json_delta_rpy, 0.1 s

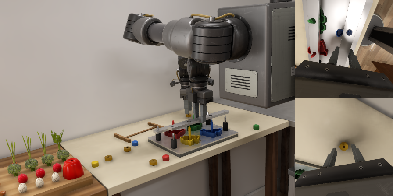R 672 -134 879, 0 0 -100, 57 -82 0, 47. L 373 47 944, 0 0 -100, -100 -1 0, 29. Base. Camera -558 850 1347, 83 -50 -24, -53 -84 -8

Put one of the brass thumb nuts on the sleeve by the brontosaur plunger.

{"left": {"position": {"x": -0.6, "y": -0.5, "z": -0.4}, "rotation": {"roll": 0.0, "pitch": -0.1, "yaw": -0.5}, "grip": 0.18}}
